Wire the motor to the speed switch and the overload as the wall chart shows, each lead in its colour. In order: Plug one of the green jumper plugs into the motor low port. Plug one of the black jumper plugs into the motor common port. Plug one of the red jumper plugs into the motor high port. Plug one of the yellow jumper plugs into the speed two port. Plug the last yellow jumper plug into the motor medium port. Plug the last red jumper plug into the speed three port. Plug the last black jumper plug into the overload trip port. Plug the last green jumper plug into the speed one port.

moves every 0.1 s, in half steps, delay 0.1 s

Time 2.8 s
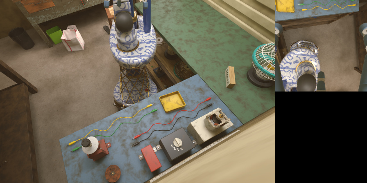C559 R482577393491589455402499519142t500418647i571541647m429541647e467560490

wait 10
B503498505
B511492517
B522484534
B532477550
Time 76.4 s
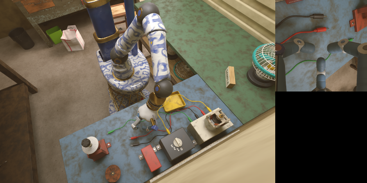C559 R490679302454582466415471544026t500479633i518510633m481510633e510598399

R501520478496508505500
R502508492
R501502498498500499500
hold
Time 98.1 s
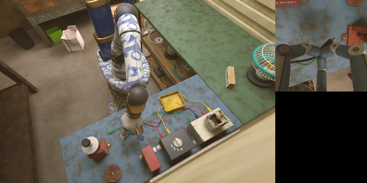C559 R479670296479594472403482514000t500491632i506503630m493506633e483588390

R513498501495462502500
R513504500494462504500
R515508500492462503500t500504497i497499498m505496496
R515510500490464502500m506496496
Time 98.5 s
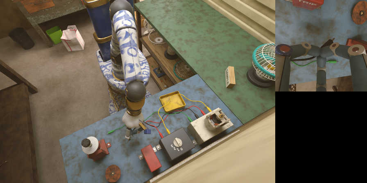C559 R483671295488592462403480483000t500491633i506503631m492505633e478585394

R515512500488464503500
R515516500483464503500
R513518500482464501500
R513520500482466501500
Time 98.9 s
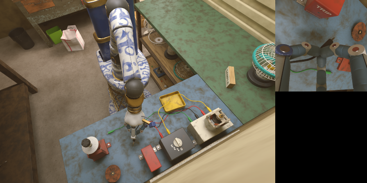C559 R486673295496588452410476463000t500491632i506503631m493505633e475584397

R512524499480466500500
R512524499479468497500
R509522500482474496500i496498498
R510520498486476498500i497498498
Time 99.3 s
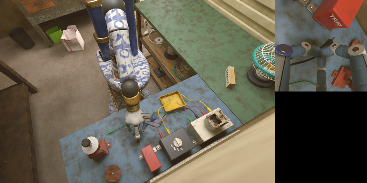C559 R489678294510580441421470447000t500491632i506503631m493505633e471583398

R507518499487480499500
R503514497490484498500
R503508499493488497500
R503510499495488497500
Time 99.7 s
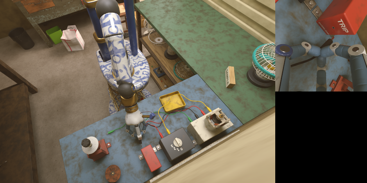C559 R491682294518575436427467440000t500491633i506503631m493505633e466583395

R505512498495488497500
R504502495493488497500e429510478
R504498495493488497500
R503496495493490497500
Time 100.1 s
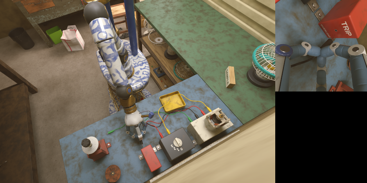C559 R491683293525572435432465436000t500491633i506503631m493505633e454584391

hold
hold
hold
hold
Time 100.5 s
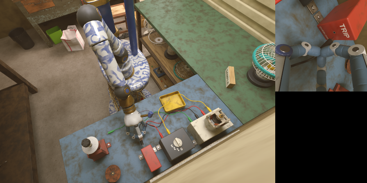C559 R492683293528570434434464434000t500491633i506503631m493505633e447586389

R501500498500490500500
R501498498500484500500
R499498497500482500500
R503498499500482500500
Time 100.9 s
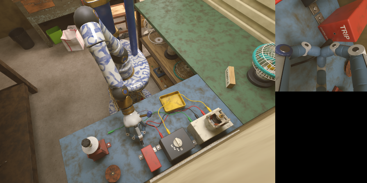C559 R492683293532570436439464430000t500491633i506503631m493505633e444587388

R503498495500488500500
R504500491
R508500488
R507500485
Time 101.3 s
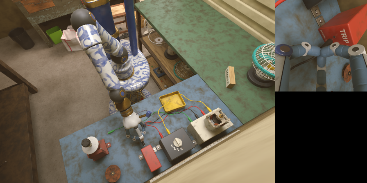C559 R493683291537570439444464425000t500491633i506503631m493505633e440588387

R508500482
R511502476
R514500475t500505497i496498497m507496495
R513500477t500506497i495498497m508496495
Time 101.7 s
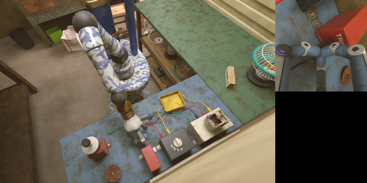C559 R495683288537570439444464425001t500490632i506503630m492504633e443589384

R509500480m509496494
R506502487t500507496m510496495
R503502495
R499502502
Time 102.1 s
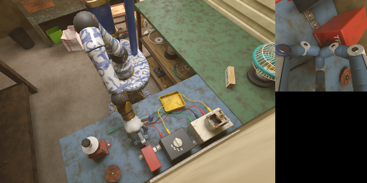C559 R495683287537570439444464425002t500489633i505502630m490503632e444589383

R497502505
R497502507
Ri497498498m508496495
Rt500505497m507496495
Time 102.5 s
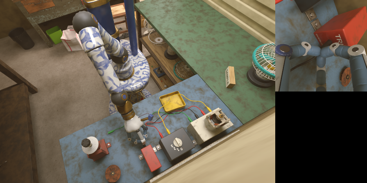C559 R495683288537570438444464426001t500491633i505503631m492505633e443589384

Ri497498498
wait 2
Rt500502498i500499499m503497496
Rt500496499i505503501m498501498
Rt500493499i508505501m494503499
Rt500493500i508505502m493503500
Ri505503501
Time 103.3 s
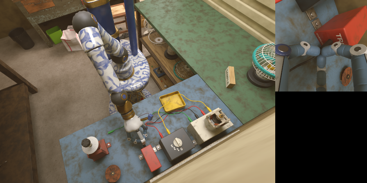C559 R494683288537570439444464426007t500488632i509505631m491506632e442589384

hold
hold
R499500502
R497498507504504502500
R492492512507510503500
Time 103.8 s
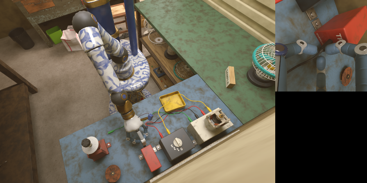C559 R494683289537570439444464426017t500483632i514508632m485508632e444588385

R491486515513516506500
R486484516516520508500
R483482517518524508500t500496500i504502500m497502500
R476484518521528507500
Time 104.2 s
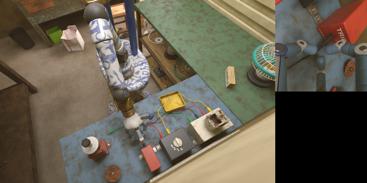C559 R492681291528576441438468429017t500483632i514508632m485508632e457584390

R474488519523530508500m497502500
R470490517523532508500
R470492517521532507500t500499500
R468492516520534505500
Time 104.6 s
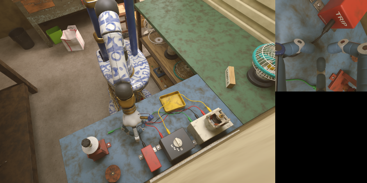C559 R487679295513585449425475439025t500480632i518510632m482510632e465583395

R468494516519536502500
R470496517517536501500
R470498517515536500500
R467500518511536501500
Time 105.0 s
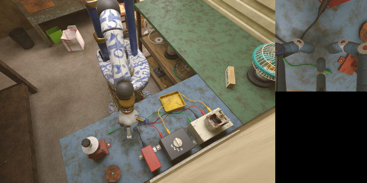C559 R480678299500591460412480456026t500479632i518510632m482510633e466583396

R467500518506536501500
R466500517503538499500
R468500516500538500500
R469502514497538503500
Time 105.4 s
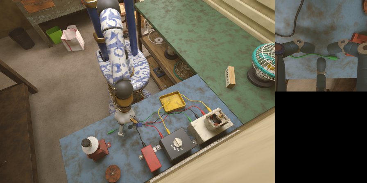C559 R472678303490593466404482480026t500479632i518510632m482510633e466583396

R469504514492538503500
R470506513489538504500
R473506512490536508500
R476508509488534512500
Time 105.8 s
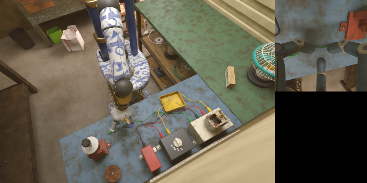C559 R465678306479592466402481508026t500479632i518510632m482510633e466582398

R477512507486532511500
R480514506486530511500
R485514504491526509500
R491510500495520506500e507506481
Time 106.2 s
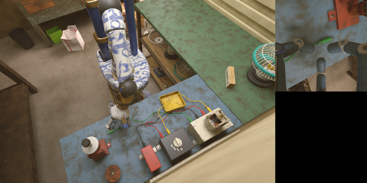C559 R460681308462585464410474534026t500479632i518510632m482510633e469583396

R495508497498512504500
R496504498499506502500
hold
hold
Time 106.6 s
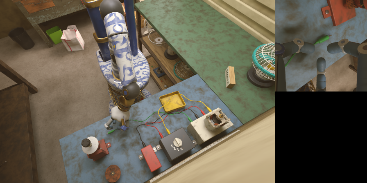C559 R458682308457584466413473542026t500479632i518510632m482510633e469584394

R491508496
R483518490
R479530488499498502500
R480536486
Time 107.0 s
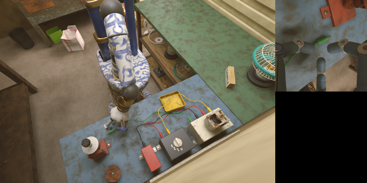C559 R457684307457584466413473542026t500479632i518510632m482510633e470584393

R485536491
R490530493
R496520498
R498512499
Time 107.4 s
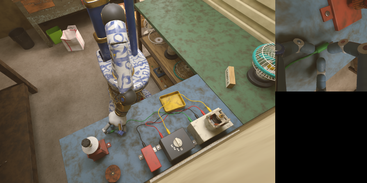C559 R453691305457583466413472541026t500479632i518510632m482510633e472586388

hold
hold
Rt500503500i498499500m502499500
Rt500505500i496498500m504497500
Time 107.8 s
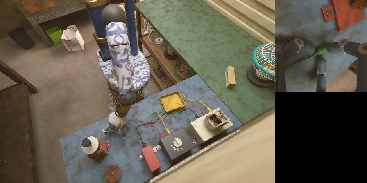C559 R453692304457583465413473541026t500479632i518510632m482511632e472586387

hold
Rt500504500i496497500m503497500
Rt500503500i496497500m504497500
Rt500503500i496497500
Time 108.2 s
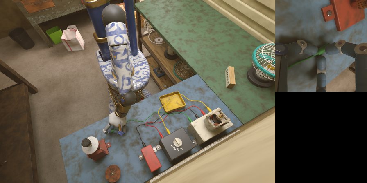C559 R453692304457583465413473541015t500485632i514508633m487508632e472586387

R500502500t500504500i496498500m504497500
Ri500501500m504497500
Rt500499500i499499499m501499499
Rt500501498i496497497m503498497
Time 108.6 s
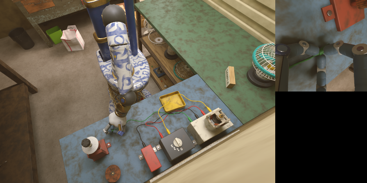C559 R453692305457583465413472541010t500487633i512507633m490507633e472586387

Rt500503497i494496496m505496495
R500496500i495497497
R500490500i497498499
R500478500i499500501m506496495
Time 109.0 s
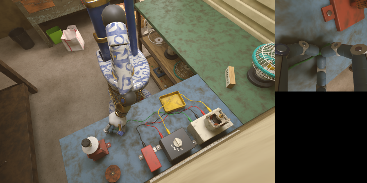C559 R453692305457583465413472541005t500488631i507504629m491506631e472586387

R500470500t500503499i500500502m503497498
R500464500
R500464500t500501500i499500500m501499500
R500474500t500501500
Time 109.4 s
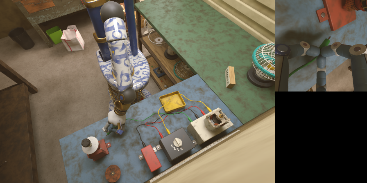C559 R453686305457583465413472541003t500489631i507504631m492505631e470585390

Rm502499499
hold
Rt500501500i499499500
hold
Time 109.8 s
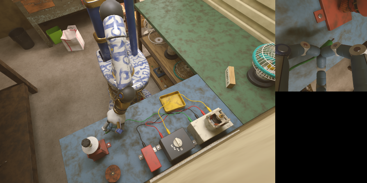C559 R453684305457583465413472541003t500489631i507504631m492505631e469584392

Rm502498499
Rt500502499
Re510500502
Ri499500499e518502504
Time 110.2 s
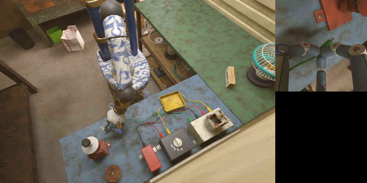C559 R453684305457583465413472541002t500490632i507504631m492505632e470584392

Re522502506
Re524502505
Re524502505
R500498500e524502505
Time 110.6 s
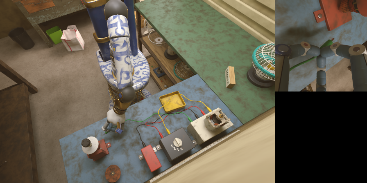C559 R453684305457583465413472541002t500490632i506504631m492505632e475585393

R504488502500494500500e508498512
R509474504501488498500
R523448508508480493500
R536424512511472490500
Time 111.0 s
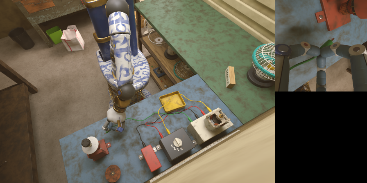C559 R455680305460584464411473536002t500490632i506504631m492505632e475584396

R549412514514466489500t500502499i498499499m503498498
R554412516514466489500t500503499m504497498
R561418515513464491500t500503498i497498498m505497497
R568426516512464492500t500504498i496498498m506496496
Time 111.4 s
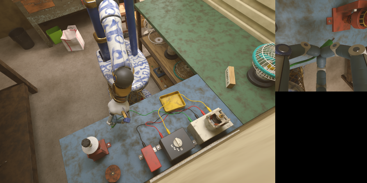C559 R466663308476590464403478511002t500490632i506503631m492505632e465581405

R572438516511462494500t500505497i495497497m506496495
R574450517509462495500m507496495
R576464517505462498500m507495495
R578478516503462499500
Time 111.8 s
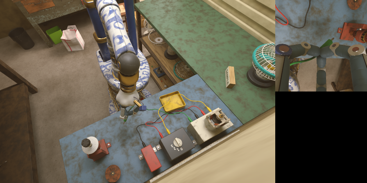C559 R483650312490593465404482480001t500490632i506503630m492505632e461581409

R577494514497462501500
R577506514493462501500
R576518513491462500500t500504498i497499499m505497497
R572530511487464499500i497498498m505496496
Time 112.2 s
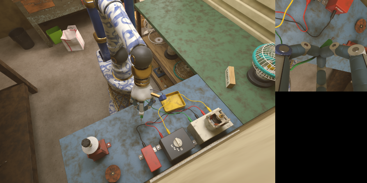C559 R498650315498592461412480458001t500490632i506503631m492505632e461581410

R571544509484464497500t500505497i496498497m506496495
R569552508482466496500i495497497m507495495
R564560505480466495500t500506496
R560568504479468493500i495497496
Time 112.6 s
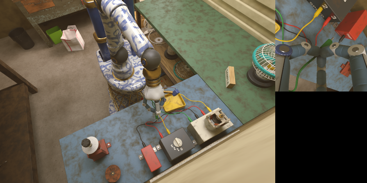C559 R513659316510587452425475439001t500490633i506503631m492505633e462581410

R557572500477468492500i494497496m508495494
R553576496477470492500
R546572491478472490500
R540566490482474487500
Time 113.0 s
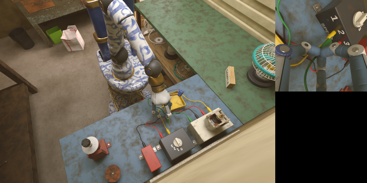C559 R526676315528576442439467428000t500491633i506503631m493505633e470582406

R529550489487478490500
R517530488492484494500
R507512490495492497500t500505497i495498497m507495495
R501504494t500504498i496498498m505496496
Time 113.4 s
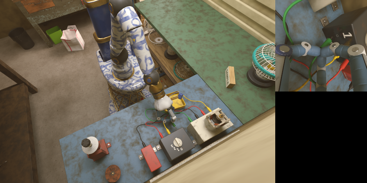C559 R531683312538571441447465423000t500491633i506503631m493505633e478583403

hold
Rm506496496
Rt500504497
R502502501494504495500
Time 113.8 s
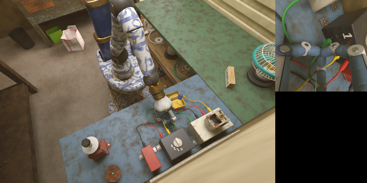C559 R531683312538571441447465423000t500491633i506503631m493505633e479584402

R501502498485510489500
R503496493483510490500
R501496487
R502500486
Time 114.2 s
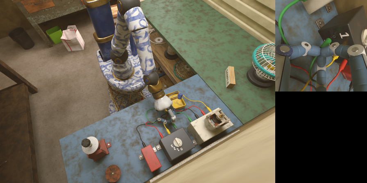C559 R531683311539563433441462429000t500491633i506503632m493505633e486585406

R505500485
R508500484
R511500481
R513500477
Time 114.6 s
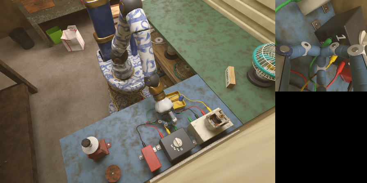C559 R532683308539563433440461430000t500490633i505503631m492505633e488586405

R514498475t500506496i495498496m508496494
R510500478t500507496i494497496m509495493
hold
R505502494
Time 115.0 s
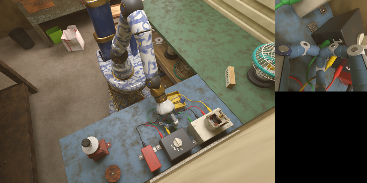C559 R533683306539563433440462430001t500489633i504502630m490504632e489587403

R502502501
R497502505
R497502507
R497502507
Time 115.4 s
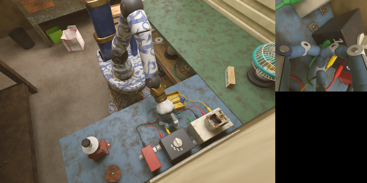C559 R533683307539563433440461430001t500490633i505502631m491505633e489586403

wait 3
Rt500505496i496498497m507495494
Rt500500498i502501499m501499497
Rt500495499i508504501m495502499
Rt500493500i509505502m493503500
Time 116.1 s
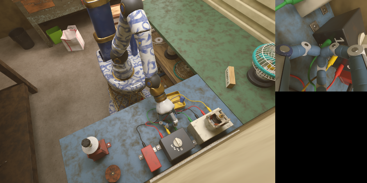C559 R533683307539563433440461430001t500490633i505503631m492505633e489586404

Rm492503501
R498500499500502500500m494503501
Rm495502501
hold
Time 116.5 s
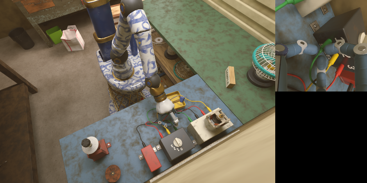C559 R533683307538563432440461430016t500484633i514508633m486508632e489586404

R495492506
R488480516
R484476521
R484480515502500501500m499500500
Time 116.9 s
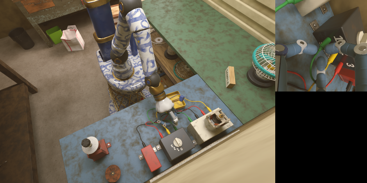C559 R531680309538563432440461430018t500483633i514508633m484509633e484584407

R489486510m502499500
R489484510503500503500
R489484510
R488484508502500501500
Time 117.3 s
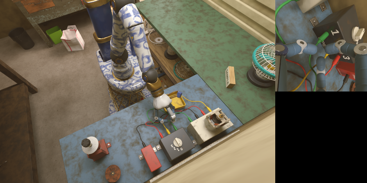C559 R529677312538565433441462429018t500483633i514508633m485509633e478583409

R488486508504500502500
R489486510
R489486510
R489486510504500502500t500497500i503502500m498502500
